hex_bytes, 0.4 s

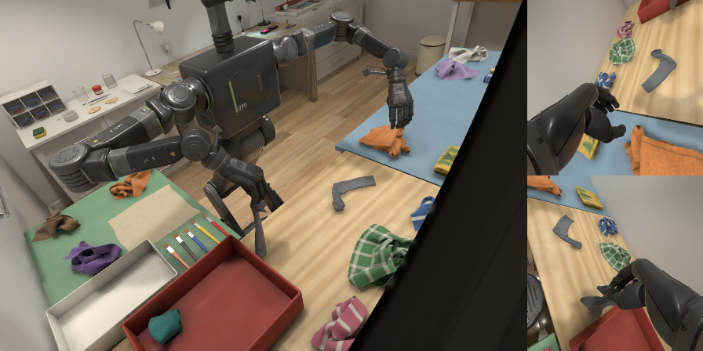R -125 584 617, 3 100 -1, 99 -3 -15, 0, tips 15 43 123, 21 57 126, 4 55 125, -13 51 122, -27 53 109. L 373 650 981, -1 100 -7, 12 7 99, 36, tips 15 -22 125, 21 -72 125, 4 -72 126, -13 -73 122, -28 -74 109. Base. Camera 1619, -11 64 76, 99 17 0

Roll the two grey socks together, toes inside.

7AB9E57168337FB6DEFFF8008008008008008008008008008008008008008008007F97FE7FB8008008009FE800800800800800800800800800800800800800800800800800800
